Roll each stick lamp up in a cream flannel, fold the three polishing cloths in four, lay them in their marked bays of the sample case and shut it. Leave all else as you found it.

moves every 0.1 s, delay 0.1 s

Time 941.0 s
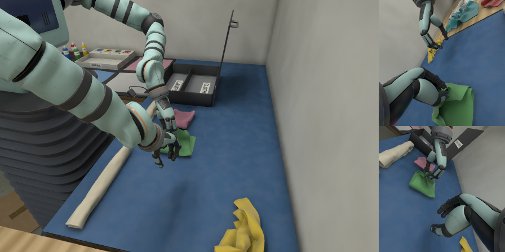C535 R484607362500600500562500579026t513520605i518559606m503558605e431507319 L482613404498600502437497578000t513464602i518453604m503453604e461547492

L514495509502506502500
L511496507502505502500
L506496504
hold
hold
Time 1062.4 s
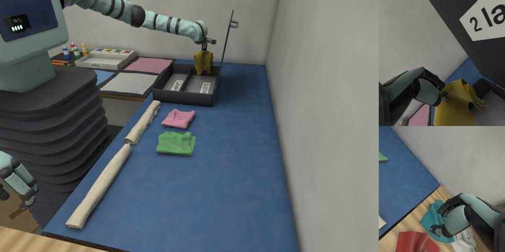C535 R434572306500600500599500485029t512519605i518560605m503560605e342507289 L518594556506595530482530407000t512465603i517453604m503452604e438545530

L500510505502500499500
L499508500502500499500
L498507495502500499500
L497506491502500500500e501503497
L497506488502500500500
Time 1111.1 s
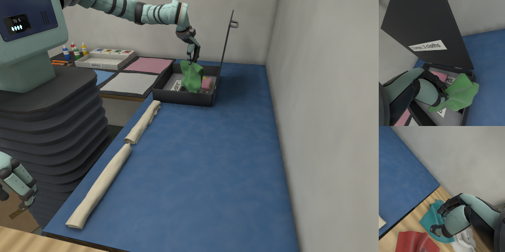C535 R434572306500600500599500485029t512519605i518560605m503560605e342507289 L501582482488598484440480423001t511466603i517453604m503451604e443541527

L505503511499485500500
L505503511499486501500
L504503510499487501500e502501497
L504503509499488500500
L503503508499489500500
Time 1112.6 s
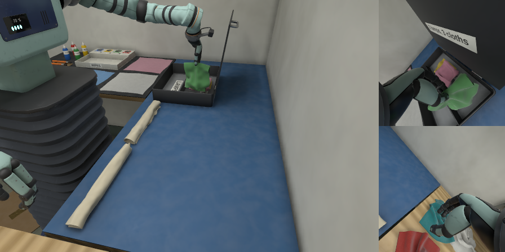C535 R434572306500600500599500485029t512519605i518560605m503560605e342507289 L507586492495597477481477405001t511466603i517453604m503451604e446539526

hold
hold
hold
hold
hold
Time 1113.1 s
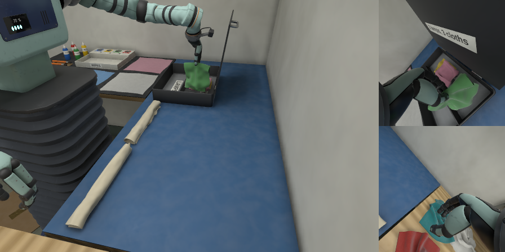C535 R434572306500600500599500485029t512519605i518560605m503560605e342507289 L507586492495597477481477405001t511466603i517453604m503451604e446539526

hold
L499499500499500500500
L499500500
L499506500499500500500
L499512499498500500500
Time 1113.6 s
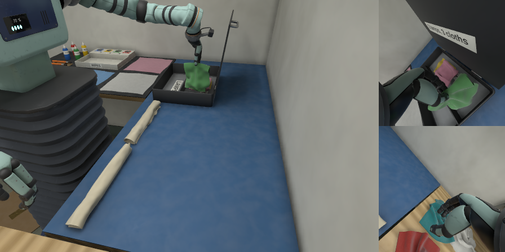C535 R434572306500600500599500485029t512519605i518560605m503560605e342507289 L507586492495597476481476405001t511466603i517453604m503451604e446539526

L499514499497500500500
L499514499497500500500
L498512497498500500500
L498510495498500500500
L498509494
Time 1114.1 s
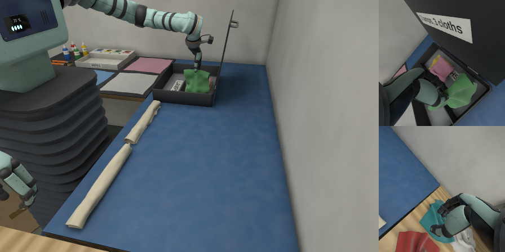C535 R434572306500600500599500485029t512519605i518560605m503560605e342507289 L507594491495596472481472406001t511466603i517453604m503451604e444544525

L497508493498500500500e499510494
L498508495
L499507497499500500500
L499507501499500501500
L500507506498500500500
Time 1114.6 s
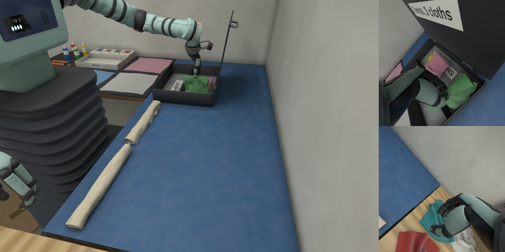C535 R434572306500600500599500485029t512519605i518560605m503560605e342507289 L506599487494595469481469407001t511466603i517453604m503451604e443548522

L501506510498500500500
L501506512
L502506514499500500500
L502506515
L502507515499500500500
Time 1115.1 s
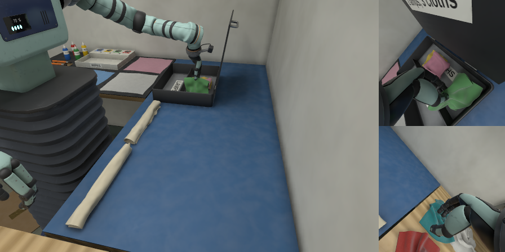C535 R434572306500600500599500485029t512519605i518560605m503560605e342507289 L507603492493594467482466408001t511466603i517453604m503451604e441550523

L502508515
L502509515
L502511515
L502513516
L502514515
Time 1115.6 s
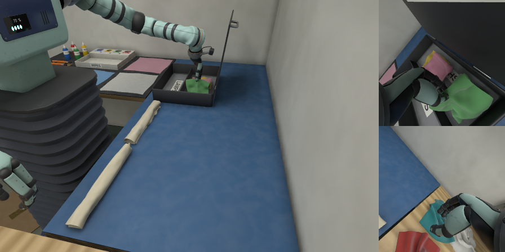C535 R434572306500600500599500485029t512519605i518560605m503560605e342507289 L509609501493594466482465408001t511466603i517453604m503451604e439551524

L502514513
L502513512
L501513510501500499500
L500513508502500499500
L500512506503499499500
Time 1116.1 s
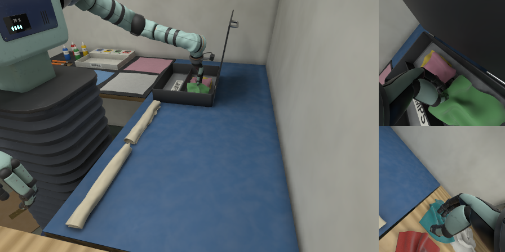C535 R434572306500600500599500485029t512519605i518560605m503560605e342507289 L510617508493594466481466408001t511466603i517453604m503451604e439553523

L500511505504500499500
L500509504504500499500
L500506503503500499500
hold
L499500501
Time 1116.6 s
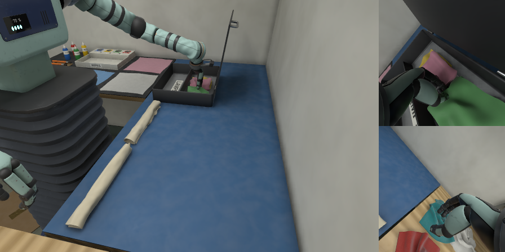C535 R434572306500600500599500485029t512519605i518560605m503560605e342507289 L511624510494596472481471406001t511466603i517453604m503451604e439555521

L499499501
hold
Lt503493497i500505498
L499498500501500500500t503495499i500504499m500502500
L499498499
Lt502498500i500501500m501500500
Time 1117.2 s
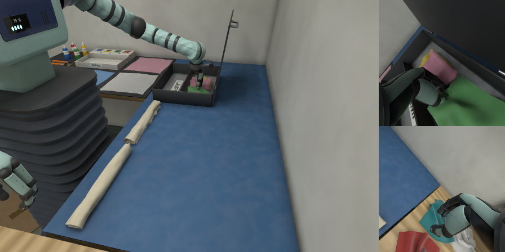C535 R434572306500600500599500485029t512519605i518560605m503560605e342507289 L511624511494596473481472406001t511466603i518453604m503451604e439555521

L499498499501500499500t502504500i500496500m500497500
L499498498502499499500t502509501i500492500m500494500
Lt501507501i500495500m500497500
L499498499501500500500t500510501i500492501m500493501
L498497499502500500500t500505500i500496500m500497500
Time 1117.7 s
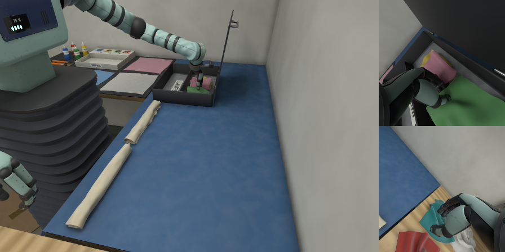C535 R434572306500600500599500485029t512519605i518560605m503560605e342507289 L511624510496597475482474405013t513473604i518448605m503447605e439555520

L498494500503500499500t500506500i500495500m500495500
L499490500503501499500t500502500i500498500m500498500
L499486500503502500500t500503500i500497500m500497500
L499483500503502499500t500503500i500497500m500497500
L499481500503502499500t500503500
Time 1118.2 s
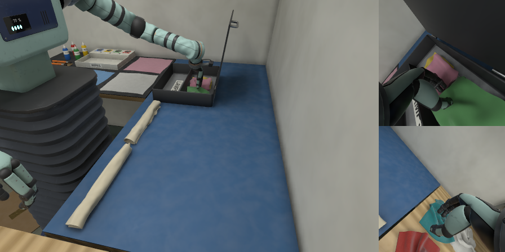C535 R434572306500600500599500485029t512519605i518560605m503560605e342507289 L510620509496598480480479404024t512479604i518442605m503442605e439554521

L498480499503502500500t500503500i500498500m500497500
L496479498503504500500
L494478497503507499500t500502500i500498500
L491476495502511499500m500499500
L488475494502513499500t500502500i500498500m500499500
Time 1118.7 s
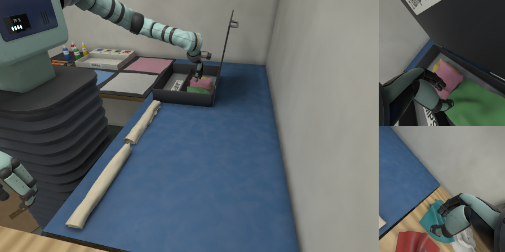C535 R434572306500600500599500485029t512519605i518560605m503560605e342507289 L509609509496599486473486405031t512482604i518439605m503438605e438551526

L487476493503513499500m500499500
L487478494503513499500t500502500i500499500m500498500
L490481495502511500500
L492486496501508500500m500499500
L496492498500504500500
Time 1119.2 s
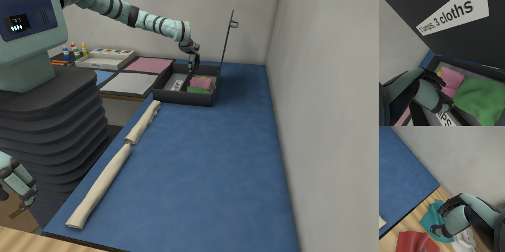C535 R434572306500600500599500485029t512519605i518560605m503560605e343507289 L503597505496600492450491414035t512485604i518437605m503436605e433545533

hold
hold
L499498500
hold
L497498499500501500500t501501500i500499500m500499500
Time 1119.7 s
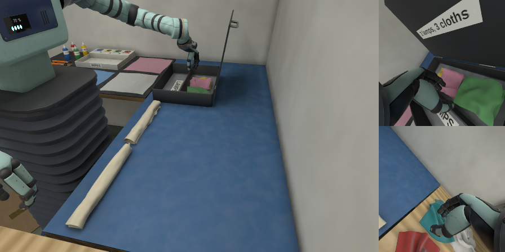C535 R434572306500600500599500485029t512519605i518560605m503560605e343507289 L502596505496600493447491415036t512485604i518437605m503436605e433544534

L493498493500505500500
L488498487501509499500t500502500i500498500
L485498483501511499500m500499500
L483497481500513499500t500502500i500498500m500498500
L480497478500514500500
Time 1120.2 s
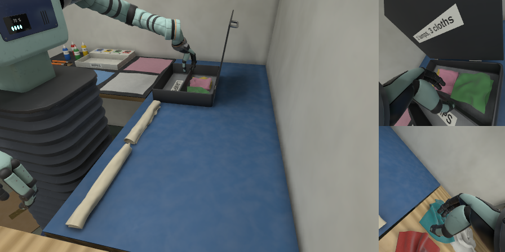C535 R434572306500600500599500485029t512519605i518560605m503560605e343507289 L497595498496600494436493424039t513487604i518435605m503435605e431544535

L479497476501515500500t500502500i500498500
L479498475501516499500t500501500
L479498475500516499500t500502500i500498500m500499500
L478498475500516500500
L478498475500516500500t500502500i500498500m500498500
